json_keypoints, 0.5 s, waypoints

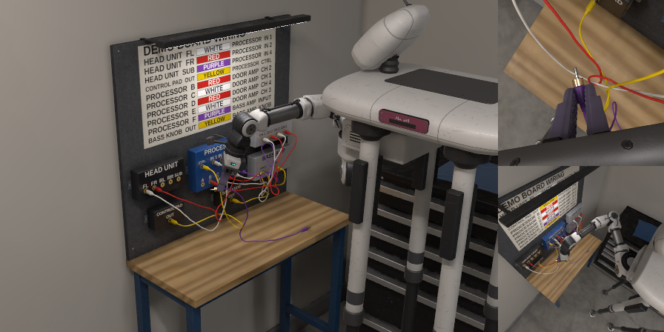R 654 167 257, 23 27 -94, 75 -66 -1, 11. Camera -781 1483 1117, 65 -66 -38, -71 -71 0
{"arm": {"points": [627.2, 135.5, 369.2, 642.4, 177.8, 256.9, 666.0, 157.2, 256.7]}}

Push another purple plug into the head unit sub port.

{"arm": {"points": [685.1, 213.7, 373.3, 726.0, 229.5, 261.2, 728.5, 209.7, 261.1]}}
